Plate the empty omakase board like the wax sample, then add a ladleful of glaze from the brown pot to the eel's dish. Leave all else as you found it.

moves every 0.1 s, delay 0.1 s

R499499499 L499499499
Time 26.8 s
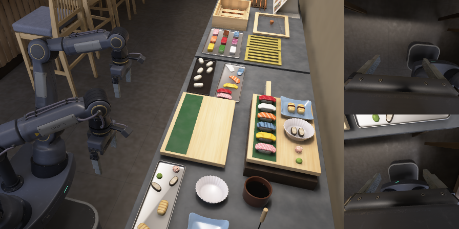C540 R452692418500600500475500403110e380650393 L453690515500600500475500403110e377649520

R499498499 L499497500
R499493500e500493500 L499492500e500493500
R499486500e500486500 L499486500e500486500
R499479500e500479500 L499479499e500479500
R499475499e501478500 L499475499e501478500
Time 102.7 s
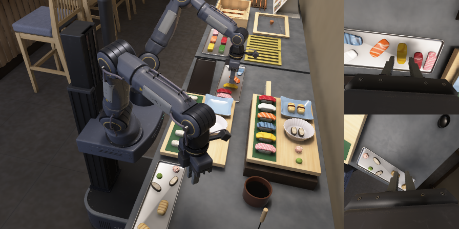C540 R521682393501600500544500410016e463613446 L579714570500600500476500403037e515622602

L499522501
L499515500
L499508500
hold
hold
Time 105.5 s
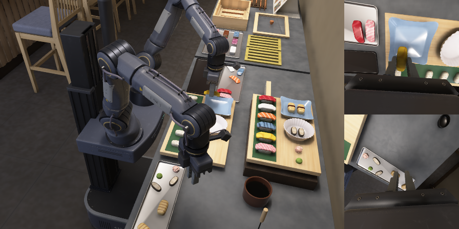C540 R521682393500600500544500410016e464613446 L547701523500600501477501403025e513617588

L467499452
L466499452499501500500
L467500453
L467501451
L467502451e505509457
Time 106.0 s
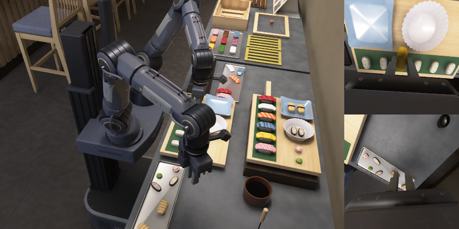C540 R521682392501600500544500410016e464613446 L530701497500600500476500403025e517618570

L469504455e503510458
L472507460e500510461
L478512471e500509468
L486518482e501509478
L494518492
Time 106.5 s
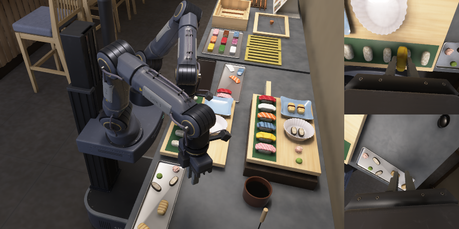C540 R521682392501600500544500410016e464613446 L516705475500600501476501403025e518623550

L498514499500500500512
L499507501
hold
hold
hold
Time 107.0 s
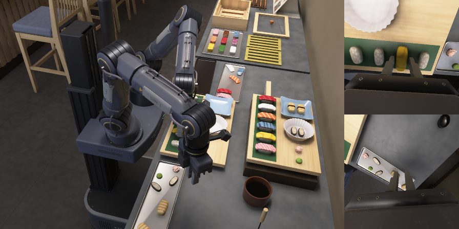C540 R521682392501600500544500410016e463613446 L514711473500600500476501403037e519625546

hold
hold
hold
L500499502
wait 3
L502487505
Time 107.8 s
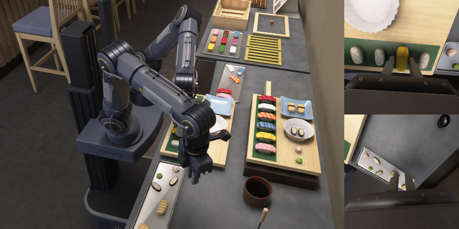C540 R521682392501600500544500410016e464613446 L515711473500600500476500403037e519625546

L506475511
L515475525
L525484539500500500497
L531492547
L531495549e501493544
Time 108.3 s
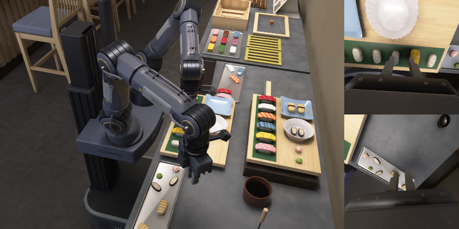C540 R521682392501600500544500410016e464613446 L522702484500600500476500403037e518620557

L531498550500499500500e499495543
L531499550e496496540
L531500548e493496536
L531500548e492497533
L532500549
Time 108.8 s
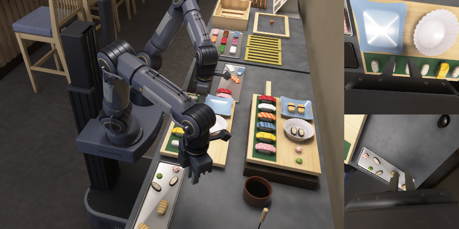C540 R521682392501600500544500410016e464613446 L538702509500600500477500403034e516618578

L531500549
L531501549
L531502548
L532504549
L531505548500499499500
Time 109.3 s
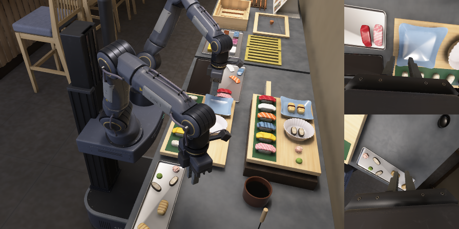C540 R521682393501600500544500410016e464613446 L555702534500600500477500403034e511617592

L530507547
L529508545
L525509540
L520508531
L511505518
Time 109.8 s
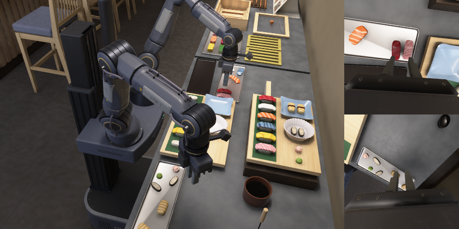C540 R521682393501600500544500410016e464613446 L569707556500600499477499403034e510618599

L504502507
hold
L499499500
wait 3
L499499499
hold
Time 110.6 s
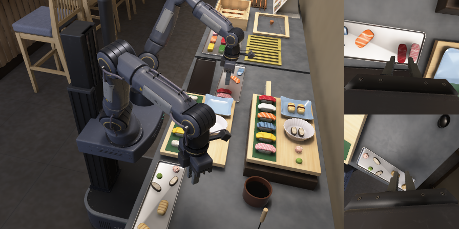C540 R521682393501600500544500410016e463613446 L571708559501600500477500403034e511619600

hold
hold
L509510498500499501500
L518521496500498501500e527514497
L516529497e527516498
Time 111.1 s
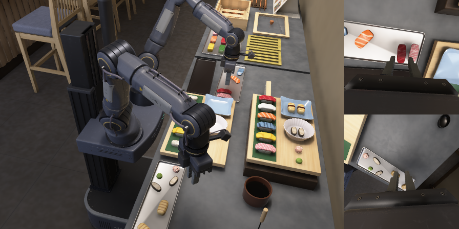C540 R521682393501600500544500410016e464613446 L572709558500600500478500402034e513620599

L508529499
L501525500
L498518501
L493509503
L488503505
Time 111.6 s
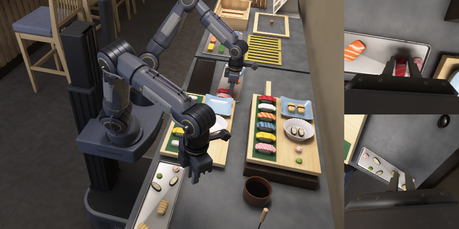C540 R521682393501600500544500410016e463613446 L577722557500600500479500402034e522625598

L485499505
L485499505
L490499503
hold
hold
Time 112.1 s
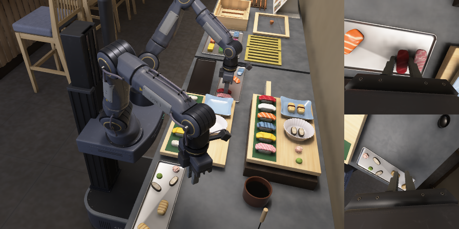C540 R521682393501600500544500410016e463613446 L571723559500600500479500402034e518623600

L500500500500500500491
hold
hold
L499499500
hold
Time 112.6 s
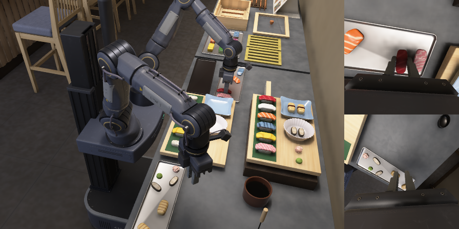C540 R521682393501600500544500410016e464613446 L571723559500600500479500402026e518623600

hold
hold
L499487500500500500497
L497474500500500500496
L491461495500500500509
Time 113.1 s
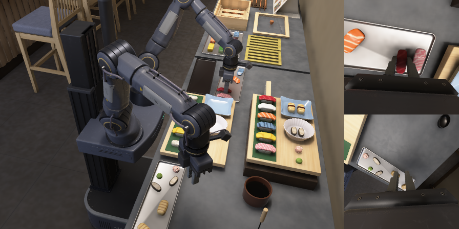C540 R521682393500600500544500410016e463613446 L571720559500600500479500402025e517622600

L483457489
L471463482500501500500
L464472477
L475487485
L489495494
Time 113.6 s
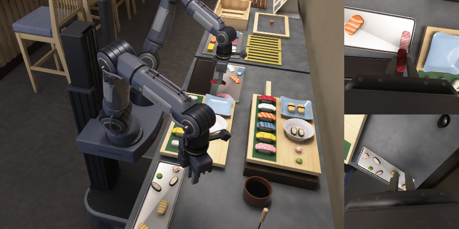C540 R521682393501600500544500410016e463613446 L559703551500600500478500402025e505616599

hold
L500500501
hold
L495499498
L487498493
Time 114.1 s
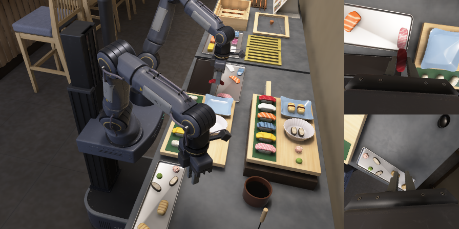C540 R521682393501600500544500410016e464613446 L558702551500600500478500402025e503615599

L477497486
L469497480500501500500
L463498476
L459499474500501500500
L460501475500501500500
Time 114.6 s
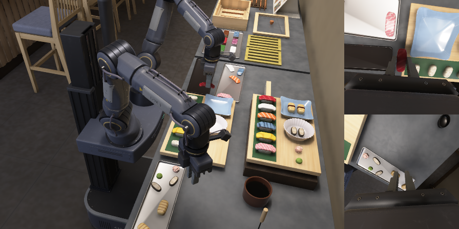C540 R521682393501600500544500410016e464613446 L544702541500600500477500403025e499614598

L463504477
L471508481
L482514489
L491516495500501500500
L497514499
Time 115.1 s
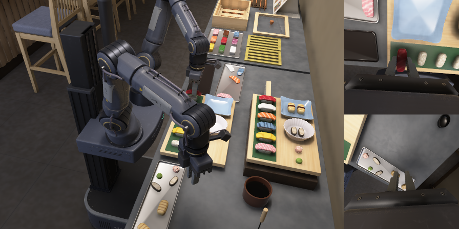C540 R521682392501600500544500410016e464613446 L530706532500600500477500403025e499613595

L499510500499500500512
hold
hold
hold
hold
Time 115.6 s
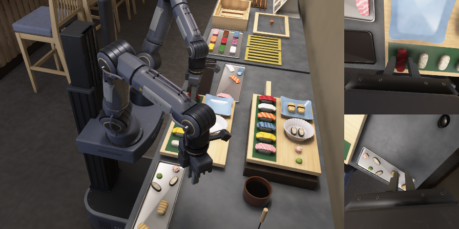C540 R521682393501600500544500410016e464613446 L530709531500600500476500403036e501613594

L499500501
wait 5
L500500502
hold
hold
hold
L502486501500501500500
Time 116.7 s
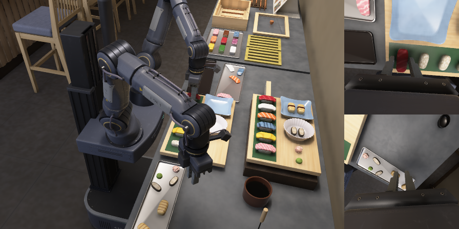C540 R521682393501600500544500410016e464613446 L530710532500600500476500403037e501613594

L507475504500502500500
L523474511500503500500
L538484518500504500500
L548493522500504500500
L550499523500505499500
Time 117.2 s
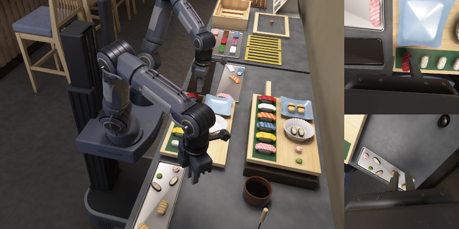C540 R521682393501600500544500410016e464613446 L539701536500600500472500404037e499613597

L549505523501505499500
L546508522501505499500
L540512519500504500500
L531513514500503500500
L518509508
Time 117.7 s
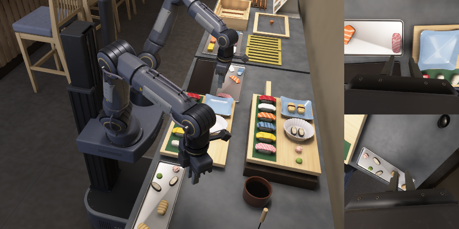C540 R521682393501600500544500410016e464613446 L563704546500600500465500406037e509617597

L506503503
hold
L499499501500500499500
L499502501
L499512501500498500500e507504502
